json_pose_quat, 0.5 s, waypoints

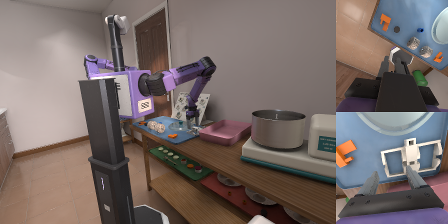R 482 -244 69, 1 0 -100, 93 -36 1, 75. L 450 275 296, 1 0 -100, -1 -100 0, 20. Base. Camera -639 -767 463, 81 54 -22, 54 -84 -7
{"right": {"position": [0.482, -0.244, 0.069], "rotation": [0.004, 0.825, 0.565, 0.004], "gripper": 0.075}, "left": {"position": [0.450, 0.275, 0.296], "rotation": [0.000, -1.000, 0.007, -0.003], "gripper": 0.020}, "base": [0.000, 0.000, 0.000]}

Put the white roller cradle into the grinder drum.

{"right": {"position": [0.543, -0.258, 0.067], "rotation": [0.000, 0.825, 0.566, -0.001]}, "left": {"position": [0.451, 0.275, 0.295]}}
